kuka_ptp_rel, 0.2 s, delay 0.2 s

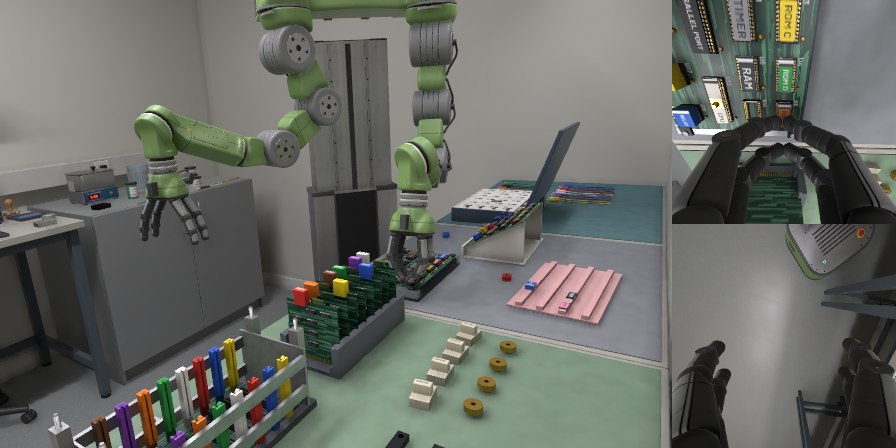R joints 65 -30 73 69 121 146 1, 226 -519 141, 0 0 -100, 57 82 0, 126, tips 18 -74 147, 18 74 147, -18 74 147, -18 -74 147. L joints -29 -1 17 93 143 118 34, 448 -20 48, 16 -14 -98, 71 70 1, 0, tips 18 6 146, 18 -10 146, -18 -6 147, -18 6 147. Torso joints 820. Base. Camera 1348 -354 425, -95 19 -26, 21 98 -6

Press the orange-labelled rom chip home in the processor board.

L: PTP_REL {A1 0.06, A2 -0.15, A3 0.71, A4 0.43, A5 -0.77, A6 1.46, A7 -0.79}
L: GRIP(0.0)
